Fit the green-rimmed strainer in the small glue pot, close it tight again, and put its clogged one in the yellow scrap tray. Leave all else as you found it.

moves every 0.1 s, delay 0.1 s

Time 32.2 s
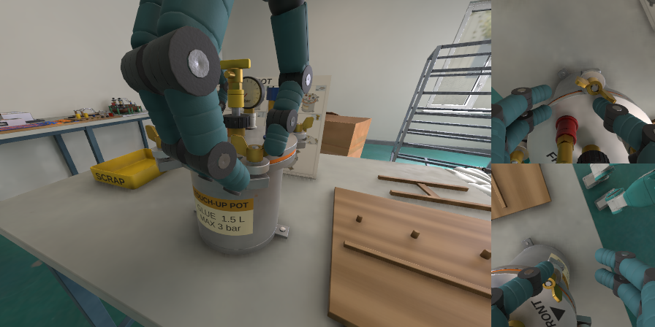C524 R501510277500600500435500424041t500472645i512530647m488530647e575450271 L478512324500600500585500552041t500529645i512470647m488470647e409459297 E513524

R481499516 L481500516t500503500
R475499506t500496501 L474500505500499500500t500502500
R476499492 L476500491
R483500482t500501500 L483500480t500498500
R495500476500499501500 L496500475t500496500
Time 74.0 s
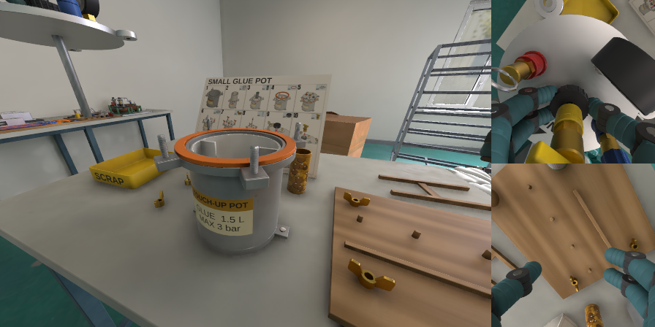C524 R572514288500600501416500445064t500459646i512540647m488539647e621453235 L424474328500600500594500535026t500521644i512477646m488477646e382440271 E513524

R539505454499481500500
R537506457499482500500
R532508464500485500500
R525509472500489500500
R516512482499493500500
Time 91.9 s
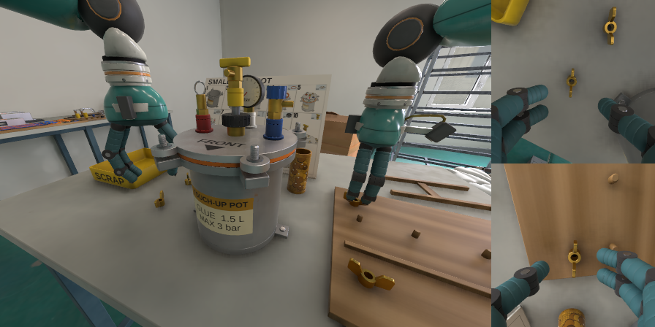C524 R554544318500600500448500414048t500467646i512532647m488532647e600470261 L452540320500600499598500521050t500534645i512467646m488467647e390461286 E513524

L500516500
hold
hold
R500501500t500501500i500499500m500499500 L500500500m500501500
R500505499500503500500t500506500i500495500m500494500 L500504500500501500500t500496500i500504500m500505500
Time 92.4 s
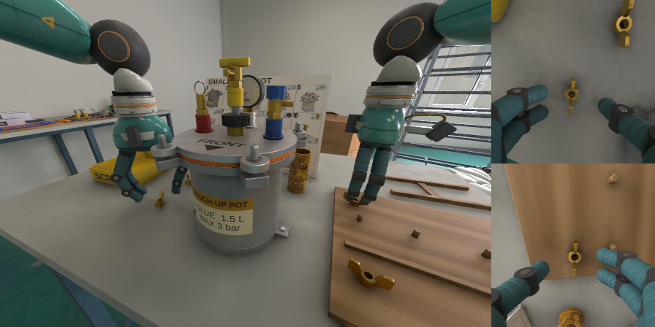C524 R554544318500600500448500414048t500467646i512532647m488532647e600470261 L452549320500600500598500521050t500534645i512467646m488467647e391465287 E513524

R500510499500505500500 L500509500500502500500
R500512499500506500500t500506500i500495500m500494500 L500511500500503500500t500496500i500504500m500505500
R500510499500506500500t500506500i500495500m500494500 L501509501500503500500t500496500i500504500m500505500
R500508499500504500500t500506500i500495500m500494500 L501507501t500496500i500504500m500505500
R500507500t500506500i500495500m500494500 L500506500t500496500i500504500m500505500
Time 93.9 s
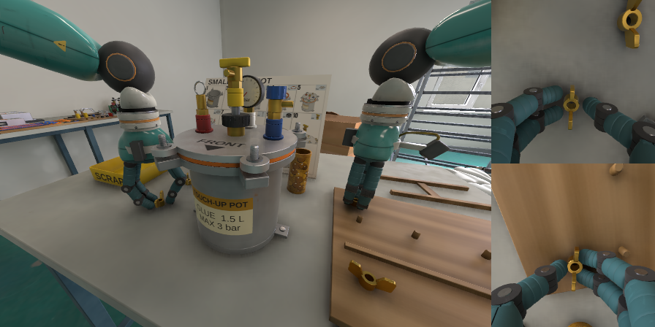C524 R554550318500600501440501420008t500486647i512513647m488509647e599474262 L452554320499600500599501517018t500518645i512482646m488483646e392468288 E513524

Rt500508497i500496498m500496498 Lt500496500i500504500m500504500
Rt500513494i500493496m500493496 Lt500496500i500504500m500504500
Rt500516493i500490496m500491495 Lt500496500i500504500m500504500
Lt500496500i500504500m500504500
Ri500490496 Lt500498500i500504500m500504500
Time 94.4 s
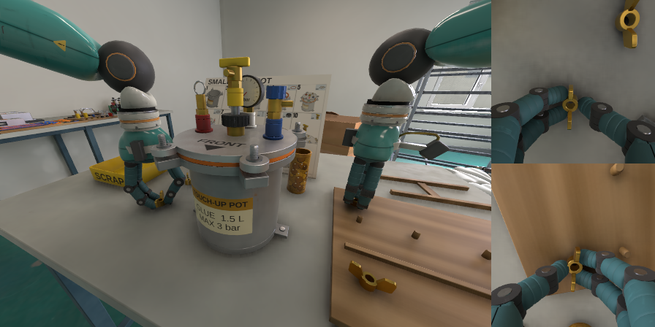C524 R554550318500600500441500420005t500488645i512512646m488507646e599474262 L452554320500600500599500517009t500513645i512487646m488487646e392468288 E513524

Lt500499500i500499500m500501500
Lt500495498i500503499m500503499
Lt500490495i500506497m500507497
Lt500487494i500509496m500509496
hold
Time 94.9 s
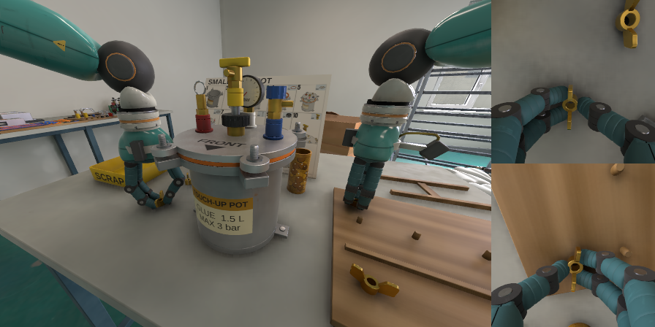C524 R554550318500600500441500420005t500488645i512512646m488508646e599474262 L452554320500600500599500517006t500512645i512488646m488489646e392468288 E513524

Li500509497
R500499500 L500499500
R500492500 L500491499
R499482500500499500500 L500479499
R492472499500493500500 L501464499
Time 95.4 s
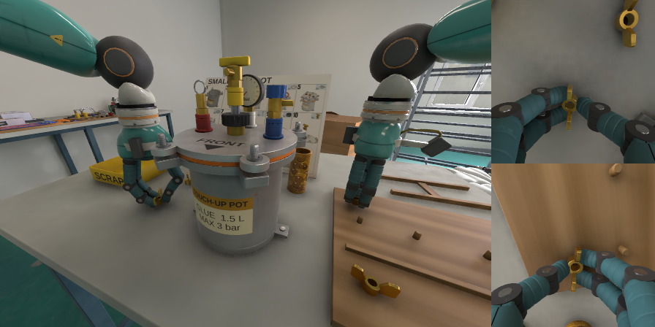C524 R554548318500600500441500420004t500489645i512512647m488508646e600473261 L452552320500600500599500517005t500511644i512488646m488489646e391467288 E513524

R484466498500487500500 L502453498500501500500
R476459498500480500500e489477506 L504445494e497472493
R470453498500475500500e484474508 L507440490500502500500
R466450498500472500500e481474509 L512439485500503500500
R466452497499472500500e479477509 L517445480499505501500
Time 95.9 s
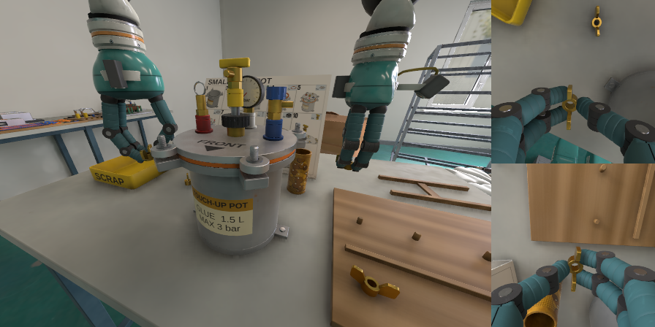C524 R543527317500600501470501405004t500489645i512512647m488508646e596463263 L455524317501600501599499515005t500511644i512488646m488489646e389455284 E513524

R465454497499471500500 L521454475499505501500
R465457498500471500500 L524462472500506500500
R468466498500474500500 L526475470500506500500
R473475498500478500500 L526486470500506500500
R480488498500483500500t500512495i500488495m500492497 L523498474499505500500
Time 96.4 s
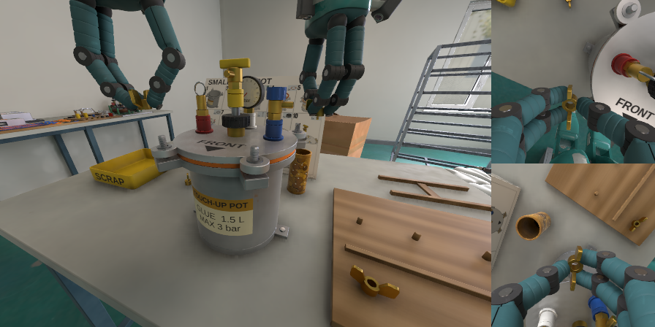C524 R525505315500600500521500402004t500489645i512513647m488507646e584452268 L468504303500600501600500505005t500511644i512488646m488489646e395445285 E513524

R486499499500487500500 L518506479499504500500
R492509500500493500500 L511513487499503500500
R496514500500497501500 L506516494
R499511500 L502512498
hold
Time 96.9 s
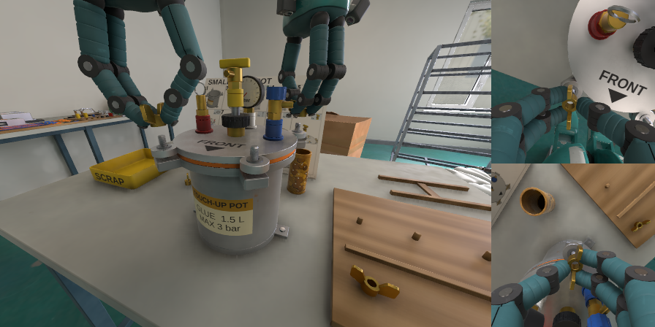C524 R519507315500600500537500407004t500489645i512513647m488507646e579453270 L475508295500600500600500499005t500511644i512488646m488489646e401445289 E513524

hold
hold
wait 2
L500500501
L500501501
L500501501
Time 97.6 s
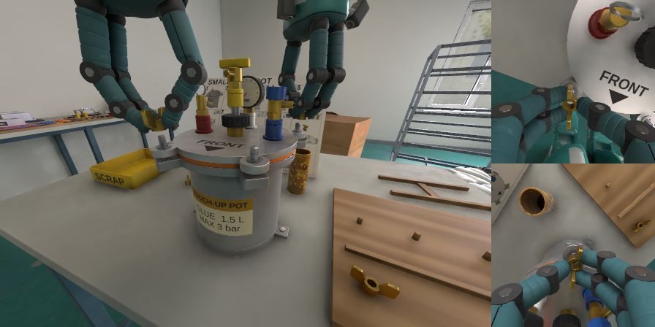C524 R519507315500600500537500407004t500489645i512513647m488507646e579454270 L475509295500600500600500499005t500511644i512488646m488489646e401446289 E513524

hold
hold
Ri500487494m500494498
R499501500 L500501500
R498502500 L501502499
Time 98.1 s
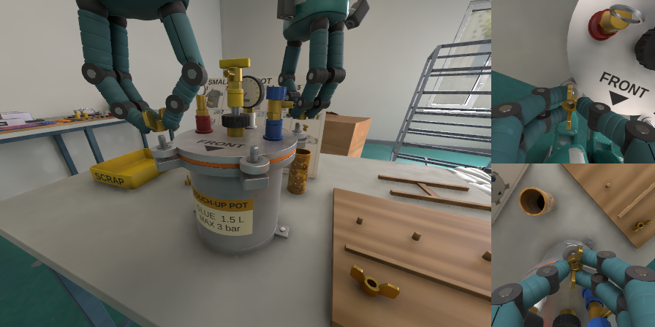C524 R519507315500600500537500407004t500489645i512513646m488507646e579454270 L475509295500600500600500499005t500511644i512488646m488489646e401446289 E513524

R498504500e497498501 L501504499
R499505500 L500505499
R499505500 L500505500
R500506500 L500505500
R500505500 Lt500490496i500510496
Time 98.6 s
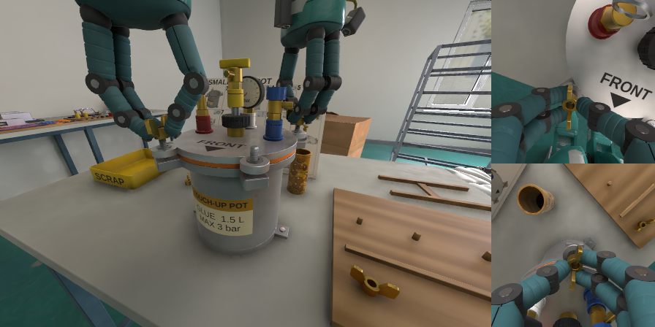C524 R519509315500600500537500407004t500489645i512512646m488507646e579454270 L475511295500600500600500499005t500511644i512488646m488489646e401447290 E513524

hold
L500500500
hold
hold
R500499500500501500500t500506498i500493498m500497499 L500501500500501500500t500495498i500505498m500504499
Rt500501500i500499500m500499500 Lt500500499i500501500m500501500
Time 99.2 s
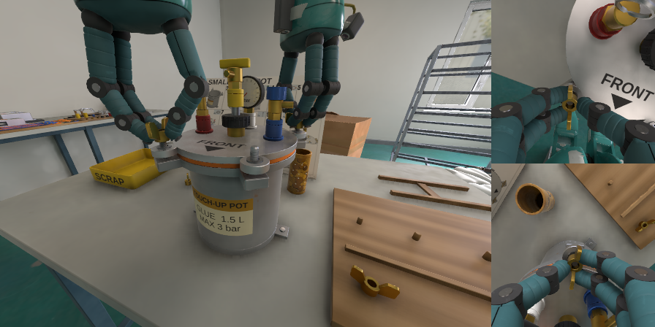C524 R518510315500600500537500407004t500489645i512512646m488507646e579455270 L475512295500600500600500499005t500511645i512489646m488489646e401448290 E513524

R501499500t500499500i500502500m500502500 L500500500t500502500i500498500m500498500
R502499499500499500500t500497500i500503500m500503500 L499499500t500503500i500497500m500497500
R502499498t500496499i500504499m500504499 L498499500500499500500t500503500i500496500m500496500
R502499497t500493499i500508500m500512500 L497499500t500508500i500492500m500492500
R502499496t500483499i500515500m500519500 L496499500t500518500i500484500m500484500
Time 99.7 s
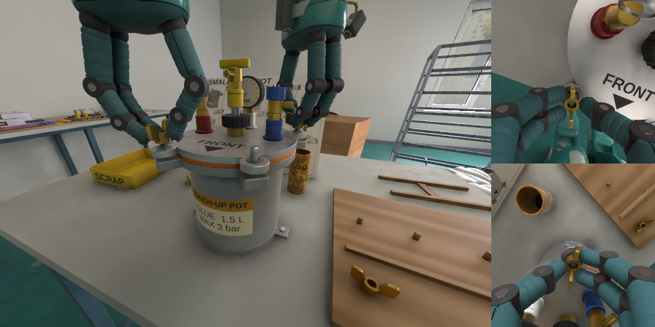C524 R519510314500600500537500407012t500484646i512516646m488510646e579454270 L474512295500600500600500499013t500516645i512485646m488485646e401448290 E513524

R503499496t500480499m500518501 L495499500
R503499497t500488500 L496499500t500510500
R503499497t500497500m500506500 L496499499
R505499498 L497499496e497495497
R509500500 L496499493
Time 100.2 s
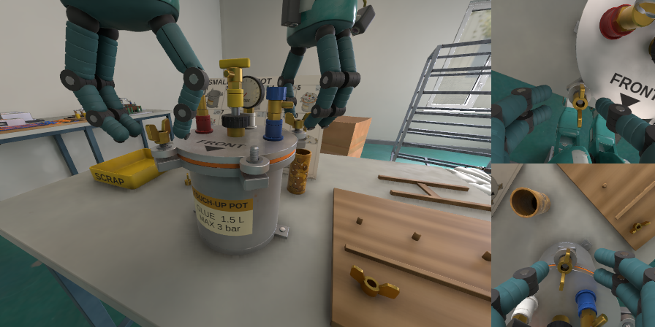C524 R521509312500600500537500407045t500467645i512530647m488529647e581454269 L472511295500600500600500499044t500532645i512471646m488471646e399447288 E513524

R514500498t500501500 L493500489
R516499494 L488500488501500500500
R513500485 L482500492
R508500479 L478500500
R497500477499500499500e506495495 L480500511
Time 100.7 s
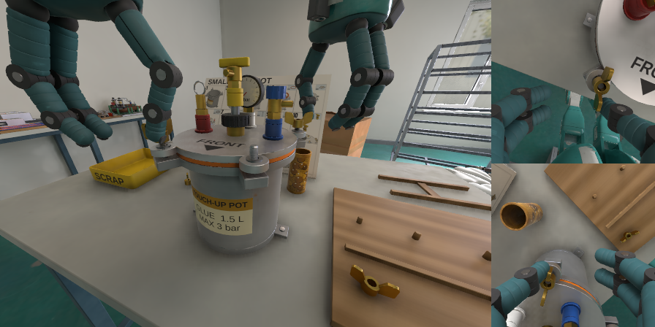C524 R527509308499600501537501407046t500467646i512530647m488530647e588454266 L466511290500600501600500499047t500534646i512470646m488470646e393446284 E513524

R485501480t500503500e496494500 L486501520t500496500
R476501491t500504500 L498501525t500495500
R474501504 L510501526t500496500
R480501516t500502500 L520501516
R489501523 L525500504
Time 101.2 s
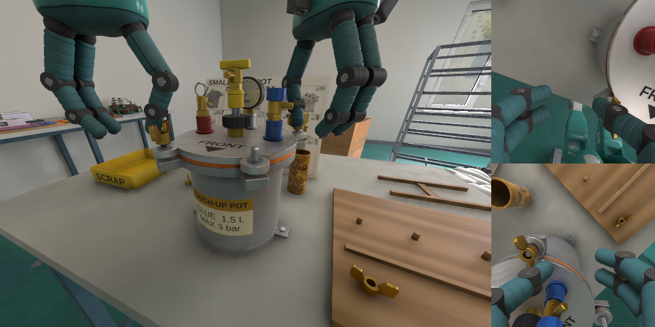C524 R519509303501600500536499407041t500472645i512530647m488530647e585453267 L464511299500600500600500499040t500527645i512470646m488470646e391447283 E513524

R502500525t500497500 L523500491500500500500t500503500
R514500521 L516500481t500504501
R523500510t500495500 L503501476t500505501
R526500498t500496500 L491500477t500505501
R521500485t500497500 L481500485
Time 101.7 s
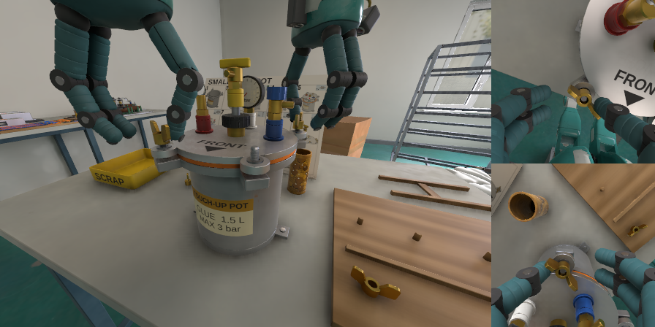C524 R524509312500600500537500407045t500468645i512530647m488530647e582455269 L471511292500600500600500499044t500531646i512470646m488470646e398447288 E513524

R511500477e520495489 L476500496e478497484
R497500476t500502500 L478501509e481499486
R486500480t500504500 L485501519t500496499e489501492
R477500490500500500500t500506500 L496500525t500495499
R474501502 L508500528t500495499
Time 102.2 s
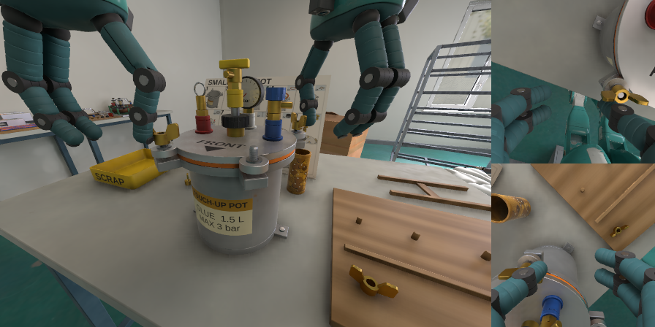C524 R524510302501600500536500407047t500466646i512530647m488530647e589453266 L461511294500600500600500498046t500534646i512470646m488470646e389447282 E513524

R479502515t500503500 L519501519
R488501524 L525501507
R501500525 L524500493
R513500521t500496501 L518500482t500504501
R522500511t500495501 L506500477
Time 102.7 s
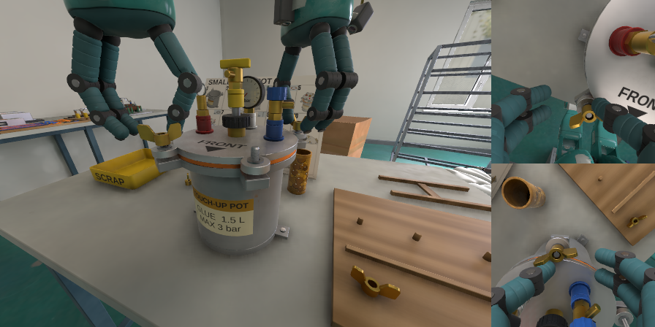C524 R519510311500600500537500407040t500473645i512530647m488530647e581454269 L471512298500600500600500499040t500528645i512470646m488470646e397448287 E513524

R526500499 L493500477t500504501
R521501486t500498500 L482500484
R512500478e519495490 L477501494
R498500476t500502499 L478501507
R486500479 L483500518t500497499e487499490
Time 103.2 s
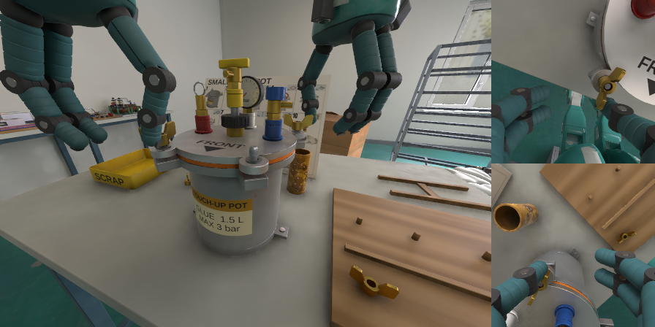C524 R528510306500600501536500407048t500465646i512530647m488530647e589454266 L465512290500600500600500499048t500535646i512470646m488470646e392447284 E513524

R477500489t500504499 L494500524t500495499
R474500501t500504499 L506500527t500495499
R479501515t500503499 L518500520
R488501524 L524500510
R501501525t500498501 L524500496
